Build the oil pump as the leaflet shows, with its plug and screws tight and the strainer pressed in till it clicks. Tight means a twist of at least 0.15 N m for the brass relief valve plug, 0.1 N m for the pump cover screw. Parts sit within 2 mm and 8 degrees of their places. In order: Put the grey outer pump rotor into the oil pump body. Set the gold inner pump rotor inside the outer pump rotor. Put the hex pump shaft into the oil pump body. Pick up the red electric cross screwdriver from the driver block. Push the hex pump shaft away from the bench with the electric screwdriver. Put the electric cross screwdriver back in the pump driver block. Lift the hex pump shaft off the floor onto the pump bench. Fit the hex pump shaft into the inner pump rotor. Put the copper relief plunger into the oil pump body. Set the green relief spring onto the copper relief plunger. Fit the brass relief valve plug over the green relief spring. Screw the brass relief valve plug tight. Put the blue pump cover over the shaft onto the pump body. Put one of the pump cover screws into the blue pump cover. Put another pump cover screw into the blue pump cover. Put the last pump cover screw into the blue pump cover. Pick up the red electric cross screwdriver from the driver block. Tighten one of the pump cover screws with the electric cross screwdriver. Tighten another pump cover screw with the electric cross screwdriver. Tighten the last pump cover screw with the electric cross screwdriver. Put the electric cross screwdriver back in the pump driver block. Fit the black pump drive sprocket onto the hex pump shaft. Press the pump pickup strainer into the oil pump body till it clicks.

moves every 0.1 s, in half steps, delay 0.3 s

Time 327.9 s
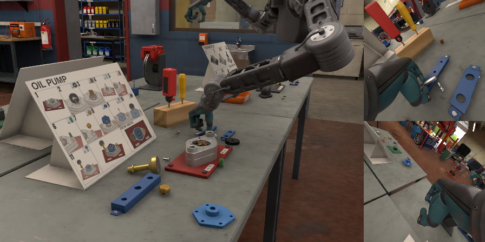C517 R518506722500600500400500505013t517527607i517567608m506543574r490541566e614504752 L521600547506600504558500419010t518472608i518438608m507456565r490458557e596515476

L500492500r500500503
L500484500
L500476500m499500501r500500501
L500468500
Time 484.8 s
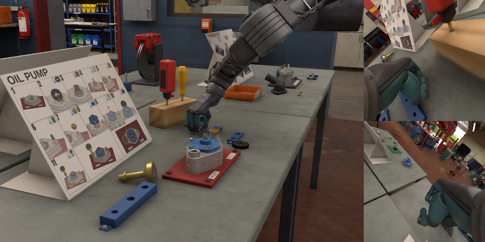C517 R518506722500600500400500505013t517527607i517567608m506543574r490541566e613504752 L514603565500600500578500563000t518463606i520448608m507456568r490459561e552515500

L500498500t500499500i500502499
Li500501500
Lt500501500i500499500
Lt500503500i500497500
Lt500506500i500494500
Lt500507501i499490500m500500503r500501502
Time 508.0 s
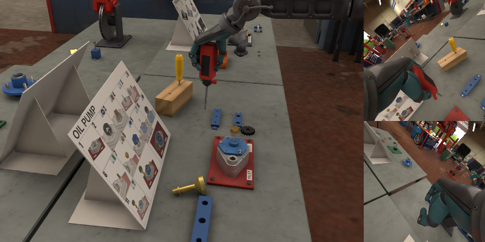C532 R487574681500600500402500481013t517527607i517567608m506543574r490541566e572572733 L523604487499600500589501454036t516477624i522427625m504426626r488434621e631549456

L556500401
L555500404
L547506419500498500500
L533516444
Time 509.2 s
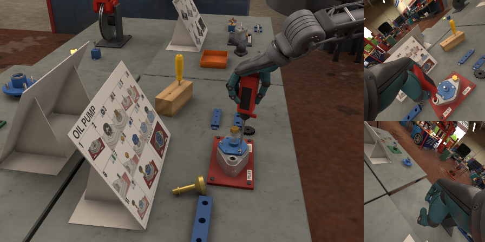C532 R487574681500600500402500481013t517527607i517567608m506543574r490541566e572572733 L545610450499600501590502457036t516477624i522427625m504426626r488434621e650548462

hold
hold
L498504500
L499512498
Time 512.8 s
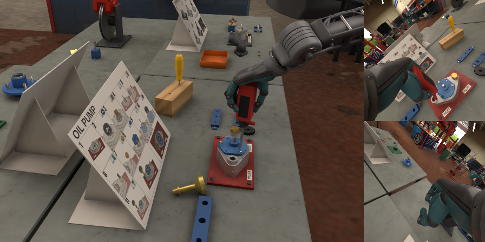C532 R486574681500600500402500481013t517527607i517567608m506543574r490541566e572572733 L544616449499600501590501456035t516477624i520427625m504426625r488434622e649549461

Li500525492r501506499
hold
hold
Lt501464486r500501500
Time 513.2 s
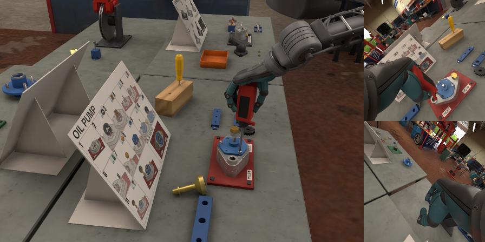C532 R486574681500600500402500481013t517527607i517567608m506543574r490541566e572572733 L544616449499600501589501455035t515477624i520427625m503427625r488431622e649549461

L502510500
hold
hold
hold
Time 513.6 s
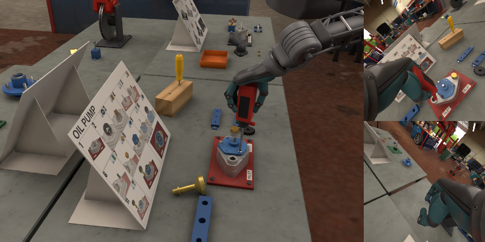C532 R486574681500600500402500481013t517527607i517567608m506543574r490541566e572572733 L544616449499600501589501455035t515478624i520427625m503427625r488432623e648549461

L501510502500502500500
hold
hold
hold
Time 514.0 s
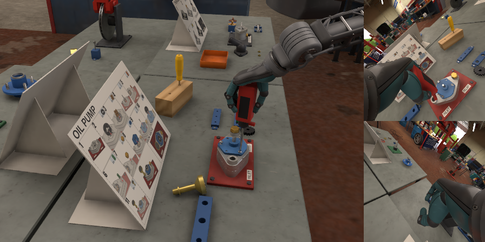C532 R486574681500600500402500481013t517527607i517567608m506543574r490541566e572572733 L544616449499600501589502455035t515477624i520427625m503427625r488431623e648549461

hold
hold
L501510502
hold
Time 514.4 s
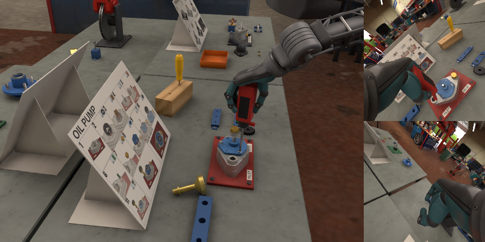C532 R486574681500600500402500481013t517527607i517567608m506543574r490541566e572572733 L544616449499600501589502454035t515478624i520427625m503427625r488431623e648549461

hold
L503510503500502500500
L501498502500500500500t497464486m502513495r500499500
Lt493464487i502525493m502511496r500500499
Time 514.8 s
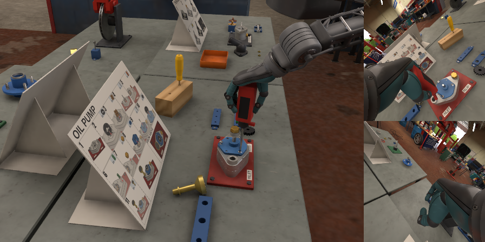C532 R486574681500600500402500481013t517527607i517567608m506543574r490541566e572572733 L544617449499600501589502454035t516477624i519427625m503427625r488432623e648549461

Lt489464486
L501500504t487464486m501509497r500503499
Lt486464486i503526492r500505499
L499500504500502500500
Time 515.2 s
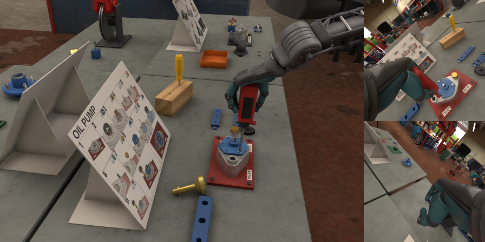C532 R486574681500600500402500481013t517527607i517567608m506543574r490541566e572572733 L544616449499600500590501457034t524477624i518426625m504430624r488432622e648549461

L499500504500494500500t485464485r500499500
L501498504501486502500r500496501
L501498504501480502500
L500496502500478500500t486464485r500501500
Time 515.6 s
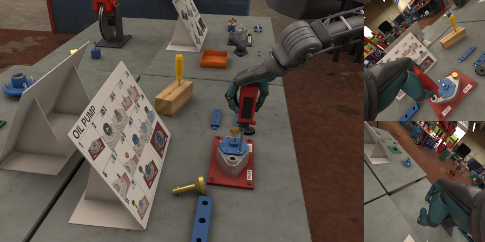C532 R487574681500600500402500481013t517527607i517567608m506543574r490541566e572572733 L544616449499600500591501459034t524477624i519426625m504430624r488436621e649548461

L498496501500482500500t488464486m501511496r500504499
L498492501500488500500
L498488500500494502500t490464486i500525493r500502499
L499486498500500500500
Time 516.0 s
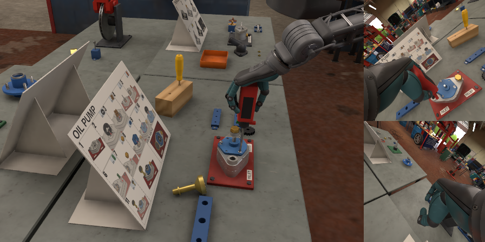C532 R487574681500600500402500481013t517527607i517567608m506543574r490541566e572572733 L544616450499600500597501474035t517478624i521427625m504428625r488433622e651547462

L499482498
L499498498500502500500m500513495r501505499
L499498498t504462485i500524493m500512496
hold
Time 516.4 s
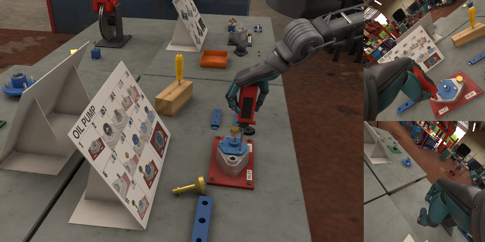C532 R487574681500600500402500481013t517527607i517567608m506543574r490541566e572572733 L544616450499600501598501480036t515478624i521427626m505428625r487432622e652546463

Lr500503499
Li499523493r500501499
hold
L498496500500500500500
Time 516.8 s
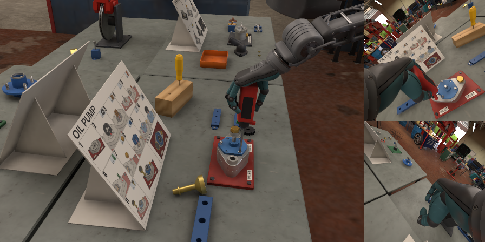C532 R487574681500600500402500481013t517527607i517567608m506543574r490541566e572572733 L544616449499600500598501480035t517478624i521427626m505428625r488433622e652546463

L498496500500492500500t500462485r500505499
L498496500500486500500
L500492498500488502500
L500490498500494500500r501501500
L500490498500498500500
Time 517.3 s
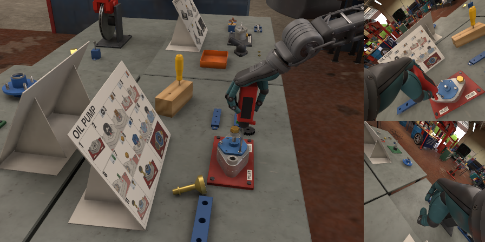C532 R487574681500600500402500481013t517527607i517567608m506543574r490541566e572572733 L544616450499600500598501481035t517478624i520427626m505428625r487433621e652546463

L499490498
L500488498
L500488498
Lt501463485r500503499
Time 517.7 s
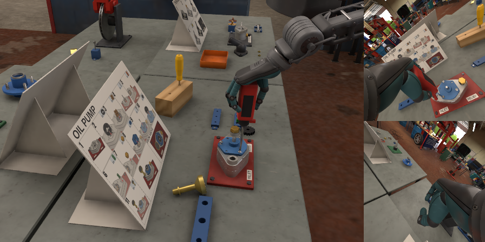C532 R487574681500600500402500481013t517527607i517567608m506543574r490541566e572572733 L544615449499600500599501487035t516478624i520427626m505427625r487433622e653545463

hold
hold
L503494505500502500500
L507488512500506500500
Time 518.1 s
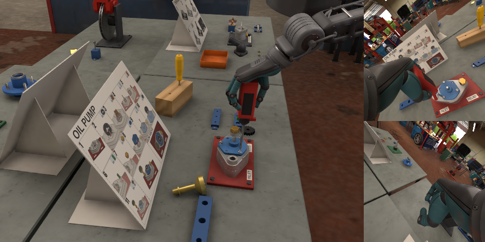C532 R487574681500600500402500481013t517527607i517567608m506543574r490541566e572572733 L544613449499600500599501487035t516478624i520427626m505427625r487433622e653545463

L515488531500514498500
L520492544500520498500
L516496551500518498500
L508500549500512500500t500463486r501504499
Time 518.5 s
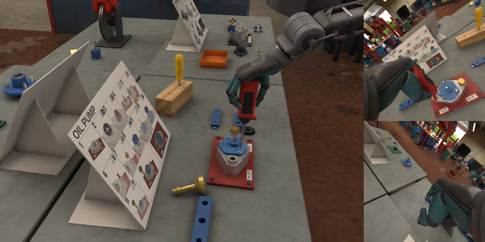C532 R487574681500600500402500481013t517527607i517567608m506543574r490541566e572572733 L545612450499600500599501485035t515478624i520427626m505427625r487433621e654545464

L499502543
L496502534
L496502524
L498500516
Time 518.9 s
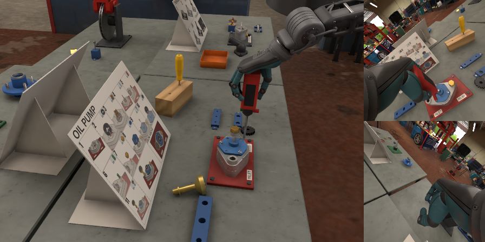C532 R487574681500600500402500481013t517527607i517567608m506543574r490541566e572572733 L548612460499600500597501474035t515478624i520427626m505427625r487433621e657544465

L498500510
L499498506
hold
L500498500
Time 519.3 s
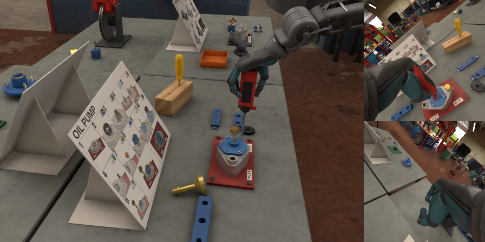C532 R487574681500600500402500481013t517527607i517567608m506543574r490541566e572572733 L547613465500600500596501473036t514478624i520427626m505427625r487433621e657543465

hold
hold
hold
L499502504
L499508506
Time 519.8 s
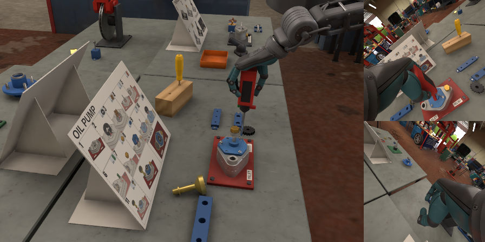C532 R487574681500600500402500481013t517527607i517567608m506543574r490541566e572572733 L547613466499600501596501473036t514478624i520427626m505427625r487433621e657543465

L499510506
L500510502
L500508500
L500508498
L500508500
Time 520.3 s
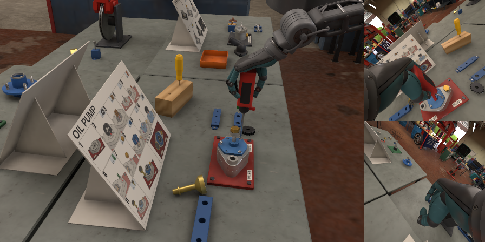C532 R487574681500600500402500481013t517527607i517567608m506543574r490541566e572572733 L547614467499600501596501473036t514478624i520427626m505427625r487433621e656543465

hold
hold
hold
hold
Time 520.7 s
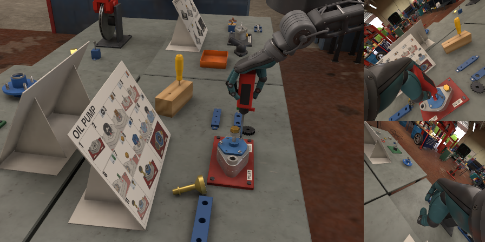C532 R486574681500600500402500481013t517527607i517567608m506543574r490541566e572572733 L546615466499600500596501473035t514478624i520427625m505427625r487433621e656543465

hold
hold
hold
hold
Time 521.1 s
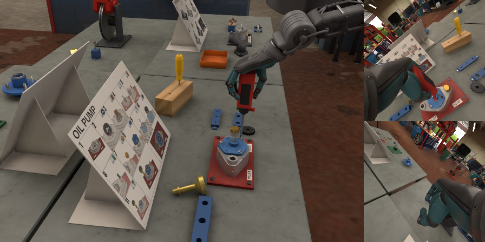C532 R486574681500600500402500481013t517527607i517567608m506543574r490541566e572572733 L546615467499600500596501473035t514478624i520427625m505427625r487433621e656543465

L502508500
Lt503463486
L502510500
L501510502500502498500
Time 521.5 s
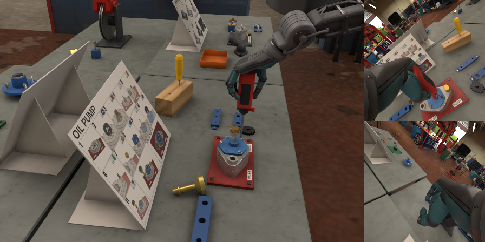C532 R486574681500600500402500481013t517527607i517567608m506543574r490541566e572572733 L547615467499600500596501473035t514478624i520427625m505427625r487433621e656543465

hold
hold
L504508501
hold
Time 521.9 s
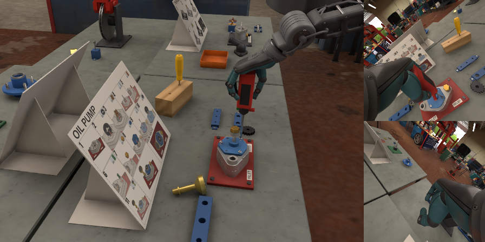C532 R486574681500600500402500481013t517527607i517567608m506543574r490541566e572572733 L546615466500600500596500473035t514478624i520427625m505427625r487433621e656543465

hold
hold
L502510500
hold
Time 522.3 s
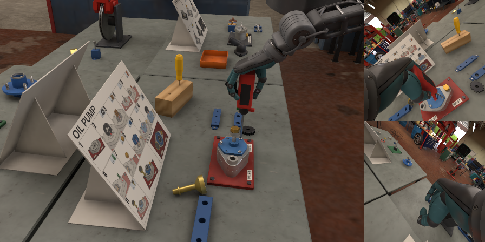C532 R486574681500600500402500481013t517527607i517567608m506543574r490541566e572572733 L546615467500600500596500473035t514478624i520427625m505427625r487433621e656543465

hold
L503508503502502500500
hold
L502510500
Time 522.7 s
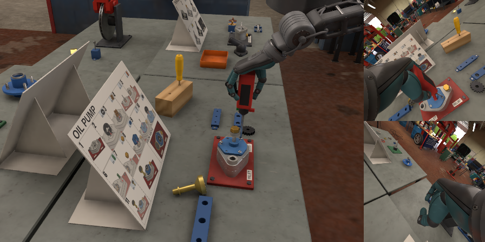C532 R486574681500600500402500481013t517527607i517567608m506543574r490541566e572572733 L546616466500600500596500473035t515478624i520427625m505427625r487433621e655543465

L502510500
hold
hold
hold
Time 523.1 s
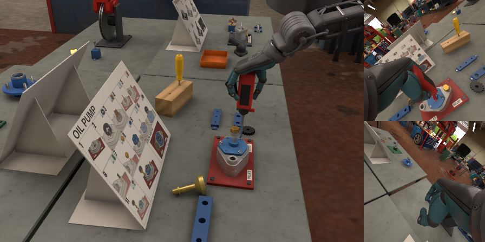C532 R486574681500600500402500481013t517527607i517567608m506543574r490541566e572572733 L546616466499600501596501472035t514478624i520427625m505427625r487433621e656543465

hold
hold
hold
L501510502500502500500
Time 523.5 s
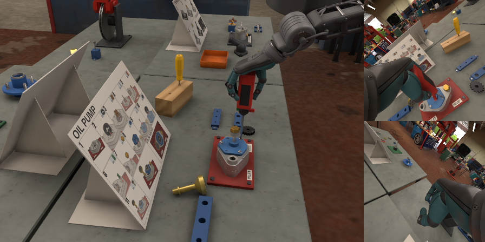C532 R486574681500600500402500481013t517527607i517567608m506543574r490541566e572572733 L546616466499600501596501472035t514478624i520427625m505427625r487433621e655543465

hold
hold
hold
hold
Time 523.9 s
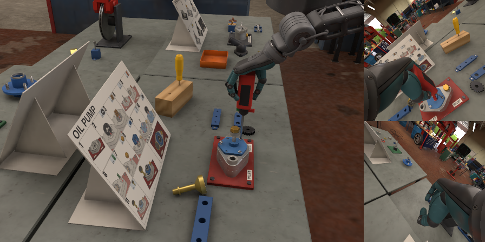C532 R486574681500600500402500481013t517527607i517567608m506543574r490541566e572572733 L546616467499600500596501471035t514478624i520427625m505427625r487433621e655543465

L502510500
hold
hold
hold
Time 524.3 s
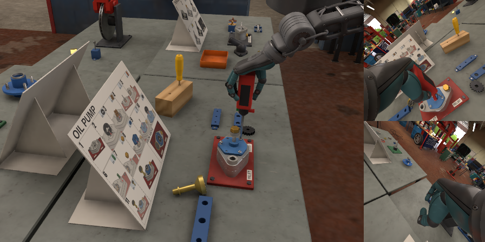C532 R486574681500600500402500481013t517527607i517567608m506543574r490541566e572572733 L546616467499600500596501471035t514478624i520427625m505427625r487433621e655544464

L503510503500502498500
hold
hold
hold
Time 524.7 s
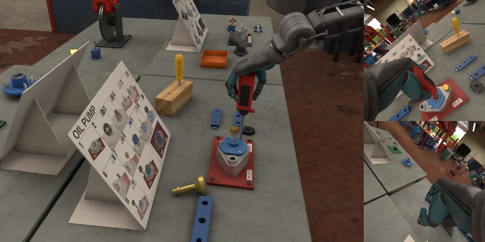C532 R486574681500600500402500481013t517527607i517567608m506543574r490541566e572572733 L546616466499600500596501471035t514478624i520427625m505427625r487433621e655544464

hold
hold
L502510500i501524493r500502500
L500498502500500500500
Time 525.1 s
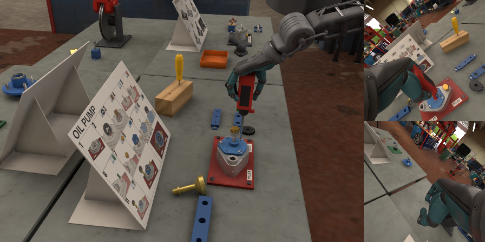C532 R486574681500600500402500481013t517527607i517567608m506543574r490541566e572572733 L546616467500600500596500470035t516478624i520427625m505427625r487433621e655544464

Lt499463486r500501500
Lt497462485r500498500
Lr500496501
Lt495462485r500498500
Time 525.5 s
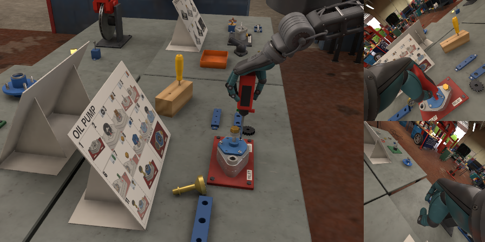C532 R486574681500600500402500481013t517527607i517567608m506543574r490541566e572572733 L547616466500600500596500471035t519478624i521427626m504428625r487435621e655543464

Li500524493r501504499
L500500500500498500500
L500498500500488500500
L500496500500478500500
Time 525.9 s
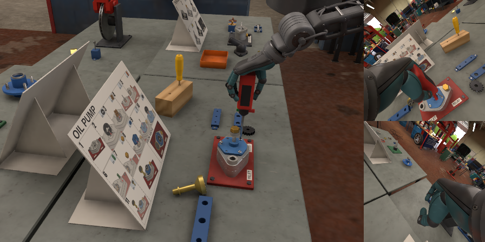C532 R487574681500600500402500481013t517527607i517567608m506543574r490541566e572572733 L547616467500600500596500472035t517478624i521427626m504428625r487432622e655543464

L500496500500474500500
L498494500500478502500
L499490498500488500500
L500486498500496500500t503464486i498523493m499515495r500503499
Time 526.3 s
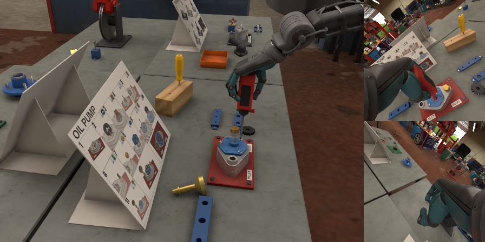C532 R487574681500600500402500481013t517527607i517567608m506543574r490541566e572572733 L547616467500600500598500482036t513478624i522427626m505426625r488433622e656542465

L500486498
L500488500t506464486
L500492500
hold
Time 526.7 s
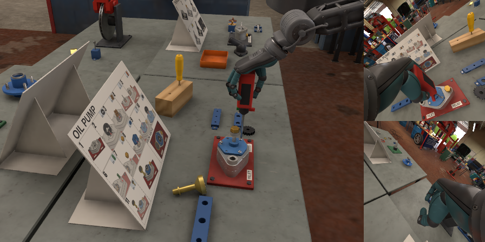C532 R486574681500600500402500481013t517527607i517567608m506543574r490541566e572572733 L547615467500600500599500489035t510477623i522428626m505426625r487433622e657541466

hold
L494494500500502500500t507463486
L486488499502506500500
L466486496501514502500
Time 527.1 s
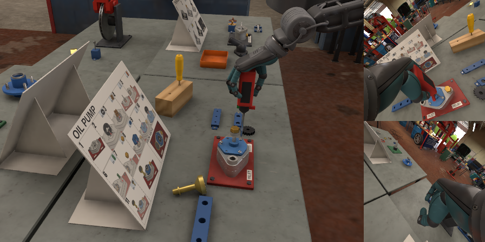C532 R487574681500600500402500481013t517527607i517567608m506543574r490541566e572572733 L547614467500600500599500489035t511477624i521427626m504426625r487433621e657541466

L452490494503520503500r500501500
L447494489501518502500
L455498483502512500500
L466502479t506463486r501500500
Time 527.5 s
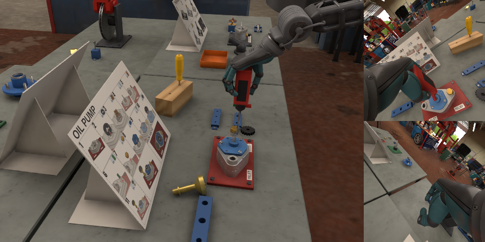C532 R487574681500600500402500481013t517527607i517567608m506543574r490541566e572572733 L542612466499600501599501483036t513477624i521427626m504426625r487434621e655542464

L474504481
L481502485
L488500489
L494500492
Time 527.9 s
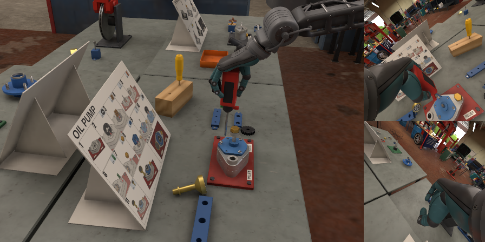C532 R487574681500600500402500481013t517527607i517567608m506543574r490541566e572572733 L534612463499600503597502476036t513477624i521427626m504426625r487434622e646545460

hold
L498498500
hold
hold
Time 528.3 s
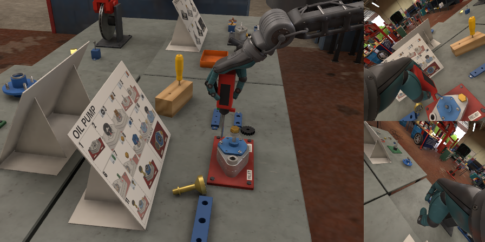C532 R487574681500600500402500481013t517527607i517567608m506543574r490541566e572572733 L532613461499600503597502476036t514477624i521427626m504426625r487434622e643546459

hold
L499504498498500501500t507463486
L499508496496500501500
L499510498
L500508500498500500500
L500508498
L500510498r500498500
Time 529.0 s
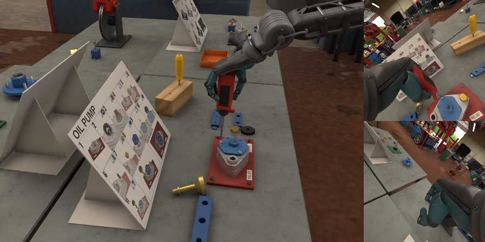C532 R487574681500600500402500481013t517527607i517567608m506543574r490541566e572572733 L531614461498600501597502476036t515478624i521427626m504427625r487434621e642546459

hold
L501510502
Lt504463486m500513496r500501500
hold
